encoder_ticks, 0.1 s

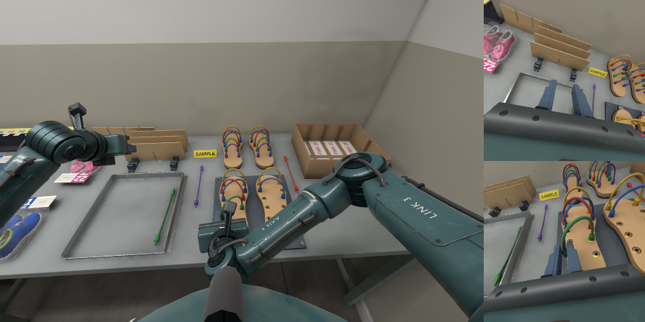R joints 73 7 -117 115 6 -98 -64, 414 29 76, 86 8 -50, 9 -100 0, 11. L joints 36 50 -27 113 37 -74 -140, 569 302 205, 75 -2 -66, 3 -100 7, 31. Torso joints 443. Base. Camera 113 -6 539, 75 -5 -66, -7 -100 0
2878,2129,718,3352,2120,930,1316,11,2457,2621,1742,3328,2468,1203,450,31,443,0,0,2048

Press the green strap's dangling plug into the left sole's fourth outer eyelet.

2894,2153,725,3315,2125,994,1302,0,2457,2621,1742,3329,2468,1203,450,31,443,0,0,2048
